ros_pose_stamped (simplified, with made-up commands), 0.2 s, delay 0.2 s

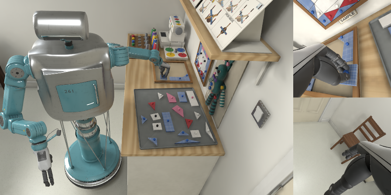R 422 -185 47, 0 0 -100, 100 0 0, 96, tips 15 -12 123, 21 106 124, 4 106 125. L -143 624 69, 0 -1 -100, 28 -96 0, 6, tips 15 -35 125, 24 -56 126, 7 -57 125. Base. Camera 1007 38 986, -69 28 -67, 32 95 6
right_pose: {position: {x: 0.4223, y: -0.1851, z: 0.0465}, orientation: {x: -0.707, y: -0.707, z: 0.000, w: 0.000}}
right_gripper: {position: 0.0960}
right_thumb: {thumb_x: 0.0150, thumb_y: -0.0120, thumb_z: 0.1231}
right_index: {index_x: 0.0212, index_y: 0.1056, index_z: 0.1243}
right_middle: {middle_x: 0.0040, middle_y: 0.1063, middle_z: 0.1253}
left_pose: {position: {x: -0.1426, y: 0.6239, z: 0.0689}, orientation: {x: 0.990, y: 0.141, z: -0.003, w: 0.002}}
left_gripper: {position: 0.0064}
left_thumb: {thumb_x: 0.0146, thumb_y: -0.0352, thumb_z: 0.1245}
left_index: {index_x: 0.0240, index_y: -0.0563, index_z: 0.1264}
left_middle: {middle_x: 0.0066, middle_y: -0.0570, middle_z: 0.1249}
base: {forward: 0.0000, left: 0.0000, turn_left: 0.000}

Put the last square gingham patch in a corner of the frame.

right_pose: {position: {x: 0.4224, y: -0.1849, z: 0.0466}, orientation: {x: -0.707, y: -0.707, z: 0.000, w: 0.000}}
left_pose: {position: {x: -0.1805, y: 0.6098, z: 0.0564}, orientation: {x: 0.990, y: 0.138, z: 0.000, w: 0.000}}
left_gripper: {position: 0.0000}
left_thumb: {thumb_x: 0.0157, thumb_y: -0.0413, thumb_z: 0.1231}
left_index: {index_x: 0.0229, index_y: -0.0513, index_z: 0.1248}
left_middle: {middle_x: 0.0065, middle_y: -0.0552, middle_z: 0.1240}
